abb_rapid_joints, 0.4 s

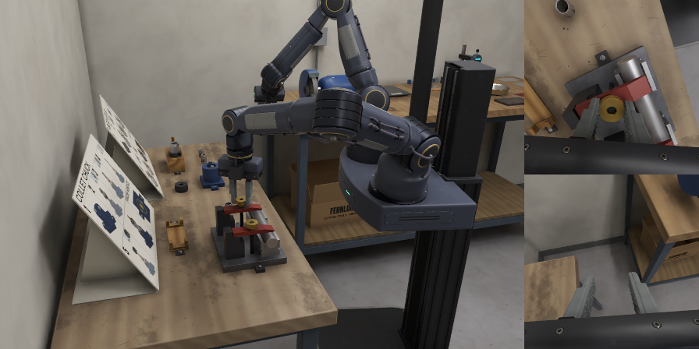R joints -4 19 -23 116 98 -53 126, 388 -486 1048, 6 -73 -69, -100 -8 0, 42. L joints 29 54 56 94 114 -75 -61, 500 167 967, 0 0 -100, -94 33 0, 30. Torso joints 581. Base. Camera 510 1313 1542, -5 -91 -40, -100 6 0
T_ROB_R: MoveAbsJ [-3.6,18.5,-23.4,116.5,98.5,-53.1,125.9], vmax, fine, tool0;
T_ROB_R: g_MoveTo 42.0;
T_ROB_L: MoveAbsJ [29.0,54.4,56.2,93.9,114.1,-75.2,-60.5], vmax, fine, tool0;
T_ROB_L: g_MoveTo 29.7;
Set_torso [581.5];
Set_base [0.0,0.0,0.0];

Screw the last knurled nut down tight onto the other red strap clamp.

T_ROB_R: MoveAbsJ [-3.6,18.4,-23.3,116.5,98.6,-53.2,125.8], vmax, fine, tool0;
T_ROB_L: MoveAbsJ [31.5,58.0,61.4,94.1,109.7,-79.0,-106.9], vmax, fine, tool0;
T_ROB_L: g_MoveTo 0.0;
